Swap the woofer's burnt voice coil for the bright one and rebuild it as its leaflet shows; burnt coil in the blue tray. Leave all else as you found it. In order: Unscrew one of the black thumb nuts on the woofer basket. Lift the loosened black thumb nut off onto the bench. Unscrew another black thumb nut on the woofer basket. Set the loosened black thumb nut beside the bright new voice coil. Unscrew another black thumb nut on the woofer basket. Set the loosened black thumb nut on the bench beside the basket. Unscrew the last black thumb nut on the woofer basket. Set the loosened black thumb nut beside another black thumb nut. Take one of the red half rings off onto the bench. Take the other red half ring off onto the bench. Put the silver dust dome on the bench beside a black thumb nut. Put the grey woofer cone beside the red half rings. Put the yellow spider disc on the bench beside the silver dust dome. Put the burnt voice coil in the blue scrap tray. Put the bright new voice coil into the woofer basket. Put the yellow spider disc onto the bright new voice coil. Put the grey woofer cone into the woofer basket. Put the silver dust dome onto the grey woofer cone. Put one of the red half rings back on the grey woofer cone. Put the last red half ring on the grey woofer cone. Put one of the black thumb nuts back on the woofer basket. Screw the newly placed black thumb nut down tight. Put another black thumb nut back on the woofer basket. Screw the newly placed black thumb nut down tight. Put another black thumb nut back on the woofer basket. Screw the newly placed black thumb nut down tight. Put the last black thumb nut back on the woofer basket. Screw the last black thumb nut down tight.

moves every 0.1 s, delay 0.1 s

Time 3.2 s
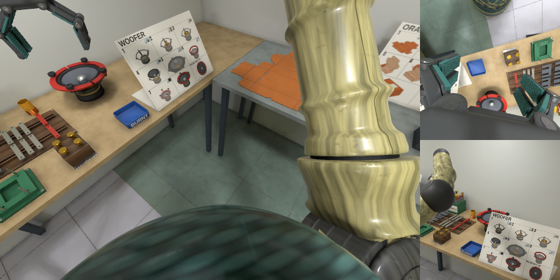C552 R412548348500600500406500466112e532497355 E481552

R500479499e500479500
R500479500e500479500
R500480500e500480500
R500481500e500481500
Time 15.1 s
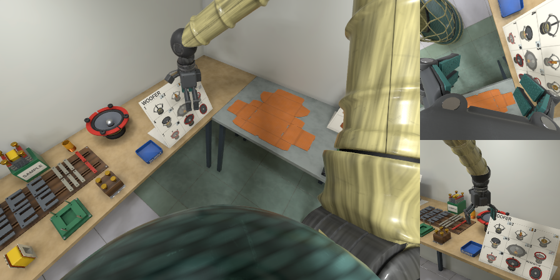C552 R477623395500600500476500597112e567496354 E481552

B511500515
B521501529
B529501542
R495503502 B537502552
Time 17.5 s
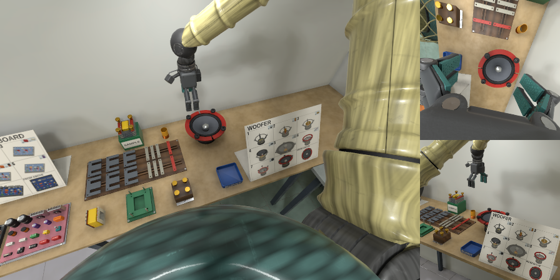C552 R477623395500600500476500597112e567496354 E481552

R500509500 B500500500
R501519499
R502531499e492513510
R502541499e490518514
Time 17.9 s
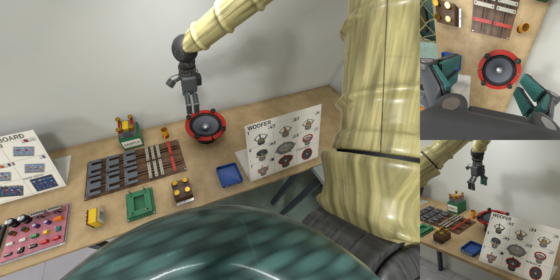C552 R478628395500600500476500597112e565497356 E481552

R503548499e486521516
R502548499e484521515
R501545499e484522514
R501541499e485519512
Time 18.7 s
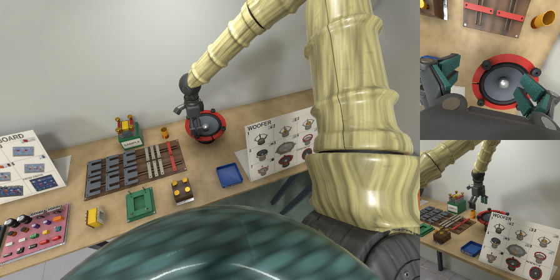C552 R479661394500600499476501597112e554514366 E481552

hold
R500499500
R500500500500500500489
R501503500
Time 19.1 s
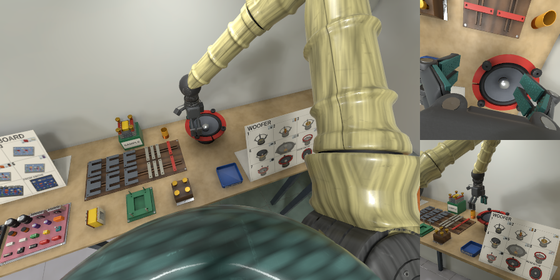C552 R479662394500600500476500597112e554514367 E481552

R501507499500500500470
R502512498
R503516498501500500461
R503518498e495510504
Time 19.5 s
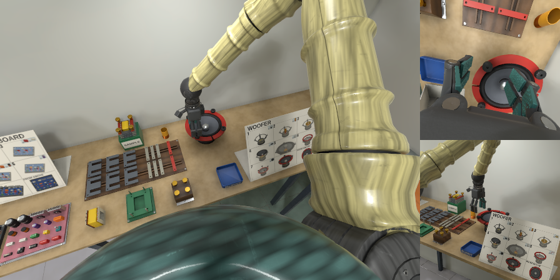C552 R480666394500600500476500597074e553515368 E481552

R503518498500500500474
R503518498
R502517499
R501516499
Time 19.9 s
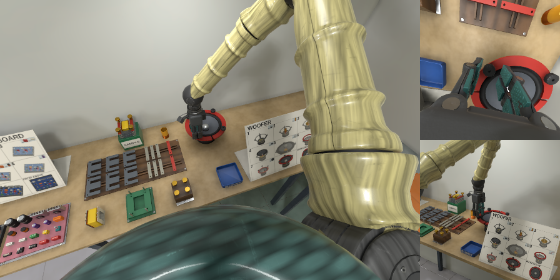C552 R481674393500600500476500597040e550519369 E481552

R500512499
R500506500
hold
hold
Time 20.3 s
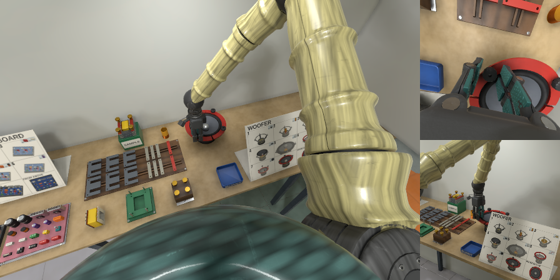C552 R481678393500600500476500597040e548522371 E481552

R500499500500500499475
Re502502501
R499500500500500500500
hold
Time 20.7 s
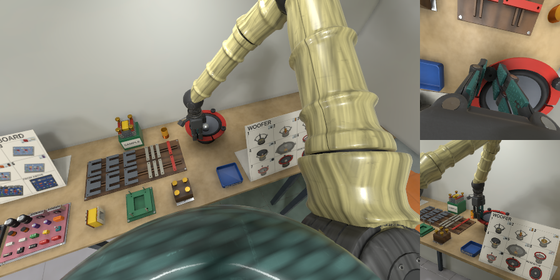C552 R481678393501600500476500597023e548523371 E481552

R500500500500497500500
R500500500500480500500
R500500500500461500500e517511504
R500500500500452500500e521514505
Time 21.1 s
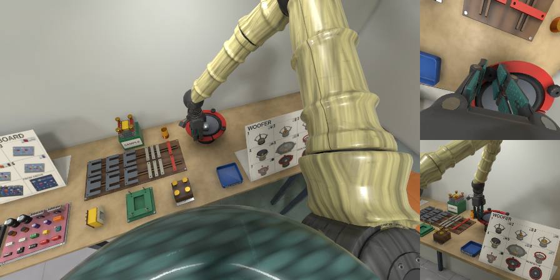C552 R482678393500600500456500590023e550524371 E481552

R500500500500449500500e521515505
R500500500500448500500
R500500500500448500500e518515504
R500500500500448500500
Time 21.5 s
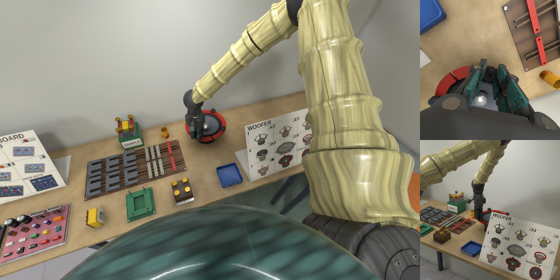C552 R481678393500600500406500533023e558530373 E481552

R500501500500448500500e514514503
R500501500500449500500
R500501500500450500500e516518503
R500501500500450499500e517519503
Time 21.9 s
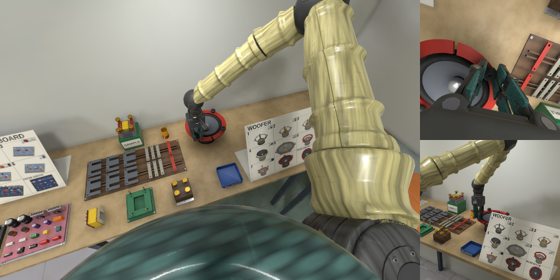C552 R481678393500600500410500457023e564535374 E481552

R501501500500451499500
R501501500500451499500e507508501
R500501500500450499500
R501501500500450499500e505508501
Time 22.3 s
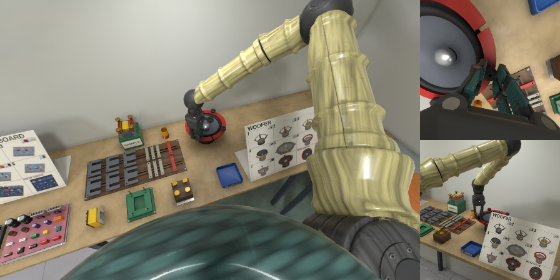C552 R481678393500600500464500407023e570541375 E481552

R501501500500450500500
R501501500500450500500e506505500
R501501500500451499500e505508501
R501501500501451499500
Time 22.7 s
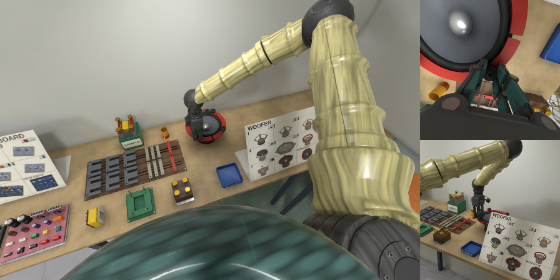C552 R481678393500600499539500408023e573544376 E481552

R501501500500453500500e503504500
R501501500500458500514
R501501500500485500500e501502500
R499500500500521500500
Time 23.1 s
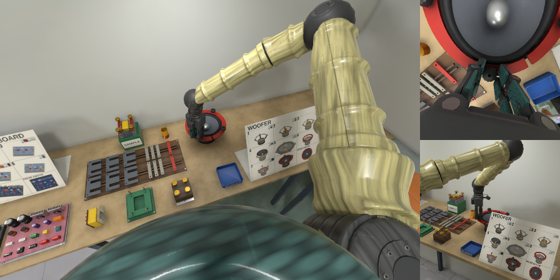C552 R481678393500600499584500447037e574546375 E481552

R498499499500544500500e479479499
R498499499500552500500e455454495
R499499500500554500500e452455493
R499498500500553499500
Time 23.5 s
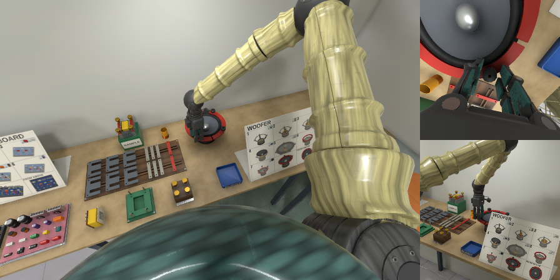C552 R481678393499600500536500407037e564536374 E481552

R501499500500552500500e478483495
R502500501500552500500
R500500500500553500500e479486495
R497499499500554500500
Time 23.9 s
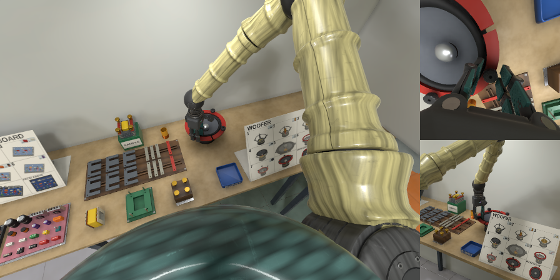C552 R481678393500600500449500414037e550524371 E481552

R499499498500554500500e473484493
R500499499500554500500
R500499500500555500500e469484490
R499500500500554500500
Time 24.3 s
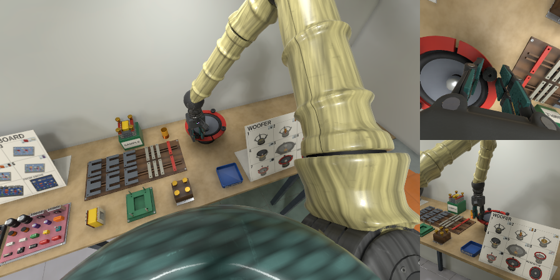C552 R481678393500600500402500480037e537517367 E481552

R499500500500554500500
R499499500500554500500e467488489
R500499499500554500500
R500500499500555500500
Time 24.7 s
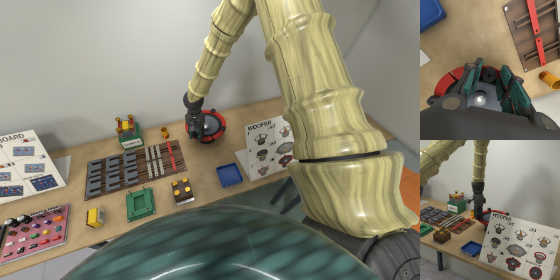C552 R481678393500600500414500550037e526513364 E481552

R500500500500551500500
R499499500500545500500e480496491
R500499500500521500482
R501500499500485500500
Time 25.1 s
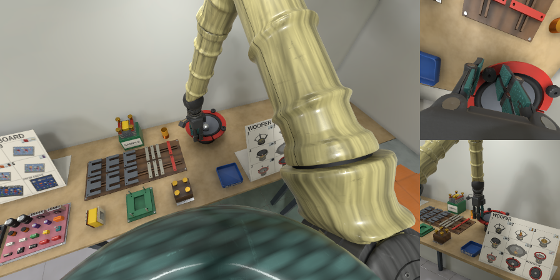C552 R481678393500600500467500595037e514509359 E481552

R501500500500459500500
R500500500500448500500
R500500500500445500500e534510514
R500500500500445500494
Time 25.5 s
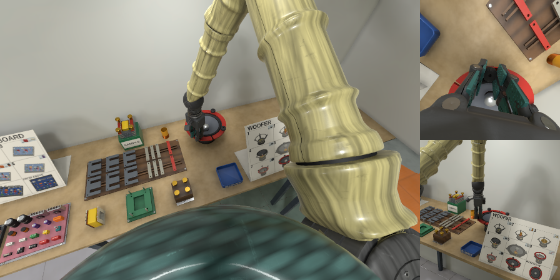C552 R481678393500600500419500558024e520511361 E481552

R500501500500446500500e537512513
R500501500500446500500
R500501500499446500500
R500501500499446500500e536519512
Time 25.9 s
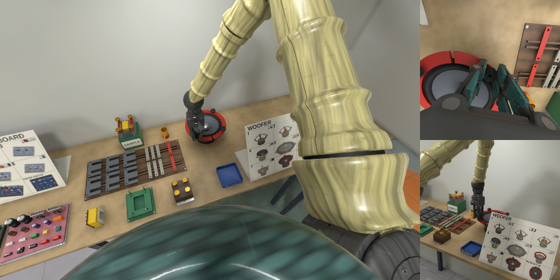C552 R481678393500600501402500479023e535516367 E481552

R500501500500446500500e535519510
R500501500500445500500
R500501500500446500500e527518507
R500501500500447500500
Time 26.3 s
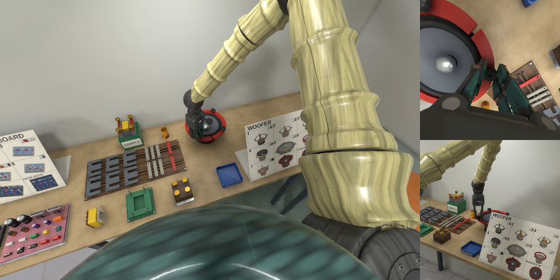C552 R481678393500600500450500413023e549523371 E481552

R500501500500448500500e521517505
R500501500500448500500
R500501500500448500500e517515504
R500501500500448499500
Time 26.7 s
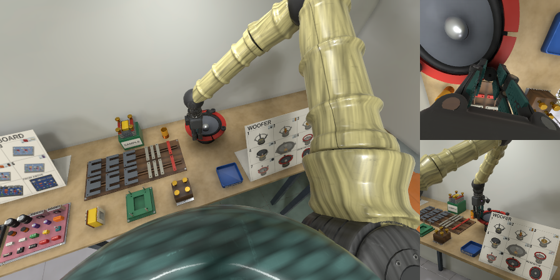C552 R481678393500600500537500407023e561531374 E481552

R500501500500450499500e513513503
R500501500500454500500
R500501500500463500500
R500501500500480500500
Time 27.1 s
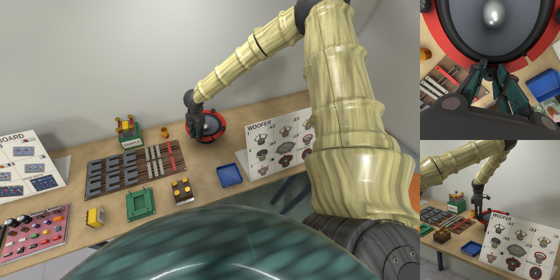C552 R481678393500600500585500447023e564535374 E481552

hold
hold
R500501500500520500513e498499500
R500501500500541500500
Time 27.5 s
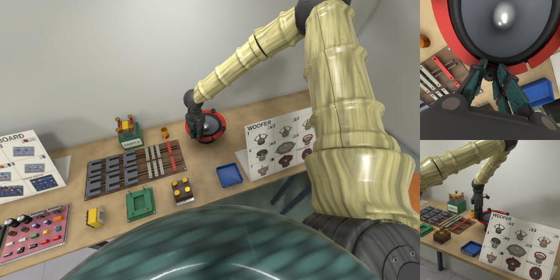C552 R481678393500600500584500446024e565535374 E481552

R499501500500550500500e473479496
R498499500500551500500
R498498499500553500500
R500499499500554501500
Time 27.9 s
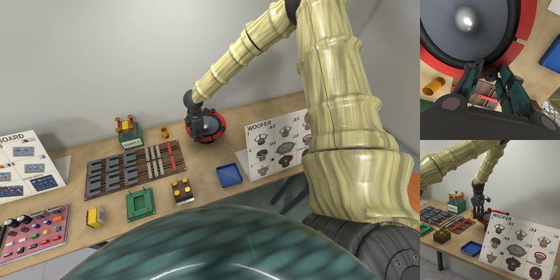C552 R481678393500600500522500402037e554527373 E481552

R501500500500554501500
R500500500500555500500e474484493
R499499499500555500500
R499499499500554500500
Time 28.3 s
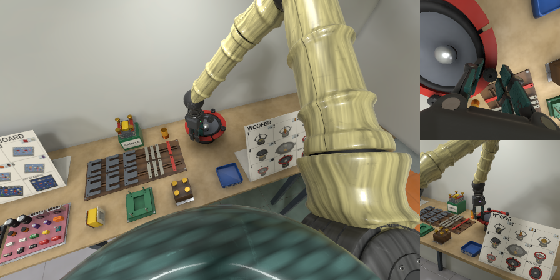C552 R481678393500600500451500413037e546521370 E481552

R499499500499554500500
R499500500499555500500e468487490
R500499500500555500500
R500500499500554500500e467489488
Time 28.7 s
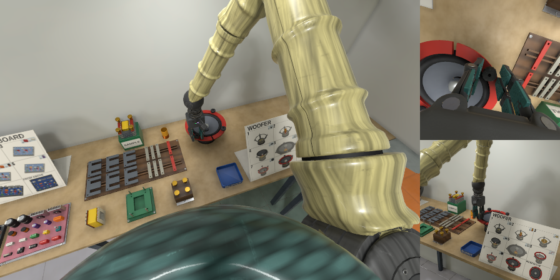C552 R481678393500600500402500478037e531514365 E481552

R499500499500554500500
R500499500500554500500
R500499500500554500500e472494488
R500500500500553500500
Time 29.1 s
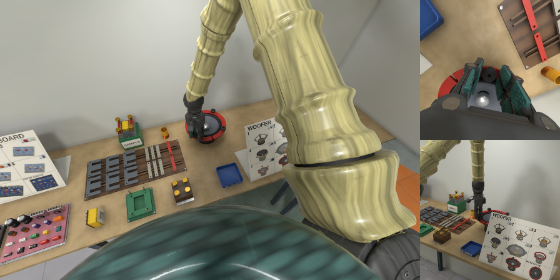C552 R481678393500600500418500558037e517510360 E481552

R500500499500548500500
R500500500500539500483
R500500500500508500500e498500500
R500499500500472500500
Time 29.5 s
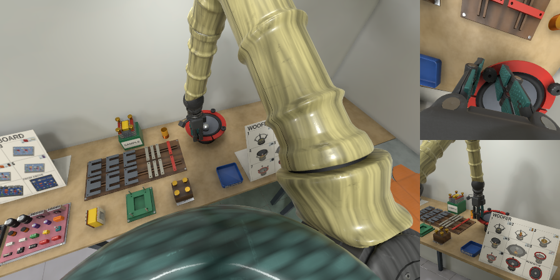C552 R481678393500600500468500595029e507509356 E481552

R500499500500453500500
R500499500500446500500e528504511
R499499500500444500493
R500499500500445500504e532507512
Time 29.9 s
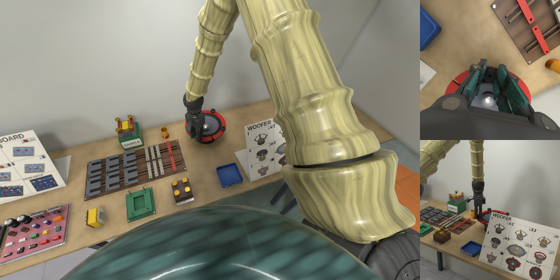C552 R481678393500600500414500551024e515510359 E481552

R500499500500446500500e534509513
R499499500500445500500
R499499500500445500500e537513513
R499499500500446500500
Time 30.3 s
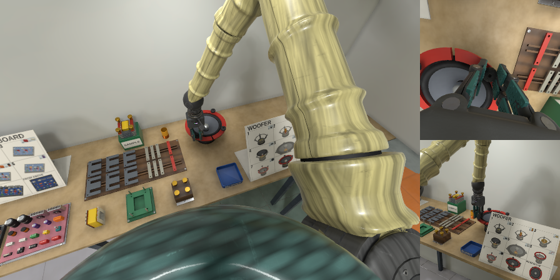C552 R481678393501600500404501470024e528513364 E481552

R499499500500446501500
R499499501500446501500e537518511
R499499501500446500500
R499499500500445500500e531518508
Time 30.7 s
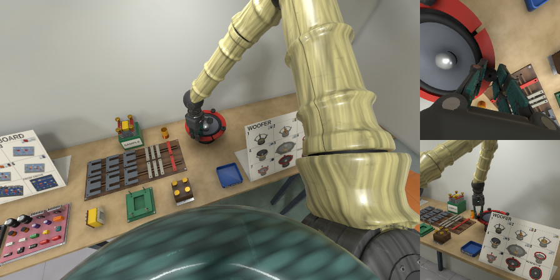C552 R481678393500600500457500410023e544520370 E481552

R500499500500446500500
R500499500499448500500
R500500500499448500500e522516505
R500500500500448500500
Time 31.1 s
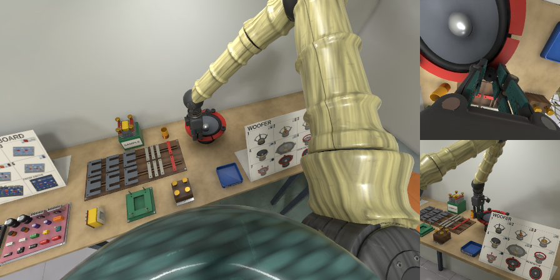C552 R481678393500600500537500407023e554527372 E481552

R500500500500452500500e517513503
R500500500500458500513
R500500500500485500500e506505501
R500499500500522500500
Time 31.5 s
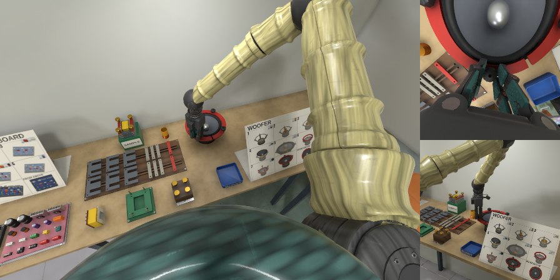C552 R481678393500600500586500449033e561532374 E481552

R500499499499544500500e489490498
R499500498500550500500
R499500499500552500500e483486496
R499499500500552500500
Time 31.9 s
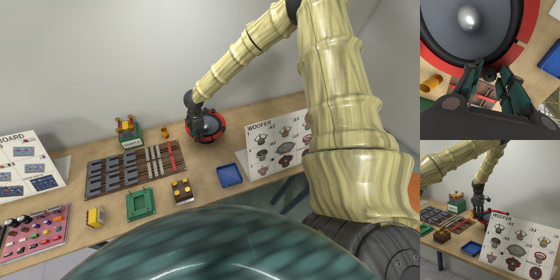C552 R481678393500600500538500407037e557529373 E481552

R500500500500553500500e480486495
R500499500500554500500
R499499499500554501500
R499500499500554500500e472484492
